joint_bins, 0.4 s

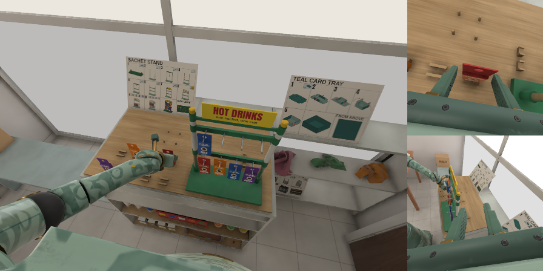R joints 43 73 -20 86 -75 92 69, 460 -383 585, 38 84 -40, 90 -22 39, 31. L joints 21 31 -49 74 18 -44 62, 504 267 85, 64 0 -77, 0 -100 0, 64. Torso joints 600. Base. Head 12 50. Camera 89 16 774, 63 13 -77, 21 -98 0

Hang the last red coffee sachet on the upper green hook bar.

128 128 128 128 128 128 128 73 128 128 128 127 128 129 128 97 128 128 128 128 128 128
